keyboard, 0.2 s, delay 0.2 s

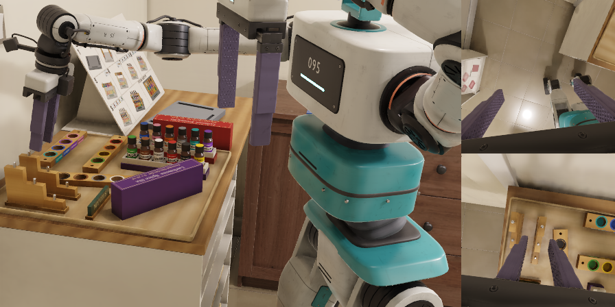R -375 493 1115, -21 98 4, 16 0 99, 38. L 31 263 713, 0 100 0, -31 0 95, 128. Base. Camera 631, 2 41 91, 100 -6 0

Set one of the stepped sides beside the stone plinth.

R> d1 f14 w2
